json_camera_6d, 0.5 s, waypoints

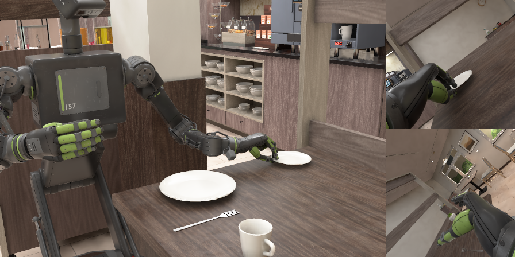R -227 -9 924, 87 -29 39, 43 7 -90, 96, tips 15 -12 123, 21 106 124, 4 106 125, -13 107 122, -28 104 102. L 278 99 1455, 73 60 33, -65 76 6, 0, tips 16 -35 124, 24 -51 125, 4 -50 123, -10 -43 56, -22 -42 51. Camera 524, -3 -96 -27
{"right": {"position": [-0.227, -0.009, 0.924], "rotation": [-0.236, -0.955, -0.181, 0.425, 0.066, -0.903], "gripper": 0.096, "thumb": [0.015, -0.012, 0.123], "index": [0.021, 0.106, 0.124], "middle": [0.004, 0.106, 0.125], "ring": [-0.013, 0.107, 0.122], "little": [-0.028, 0.104, 0.102]}, "left": {"position": [0.278, 0.099, 1.455], "rotation": [0.219, 0.257, -0.941, -0.650, 0.758, 0.056], "gripper": 0.000, "thumb": [0.016, -0.035, 0.124], "index": [0.024, -0.051, 0.125], "middle": [0.004, -0.050, 0.123], "ring": [-0.010, -0.043, 0.056], "little": [-0.022, -0.042, 0.051]}}

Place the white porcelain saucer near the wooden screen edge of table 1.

{"right": {"position": [-0.227, -0.009, 0.924], "rotation": [-0.236, -0.955, -0.181, 0.425, 0.066, -0.903], "gripper": 0.096, "thumb": [0.015, -0.012, 0.123], "index": [0.021, 0.106, 0.124], "middle": [0.004, 0.106, 0.125], "ring": [-0.013, 0.107, 0.122], "little": [-0.028, 0.104, 0.102]}, "left": {"position": [0.266, 0.089, 1.448], "rotation": [0.219, 0.257, -0.941, -0.651, 0.757, 0.055], "gripper": 0.079, "thumb": [0.016, 0.010, 0.122], "index": [0.024, -0.095, 0.125], "middle": [0.006, -0.094, 0.125], "ring": [-0.010, -0.041, 0.062], "little": [-0.022, -0.040, 0.054]}}
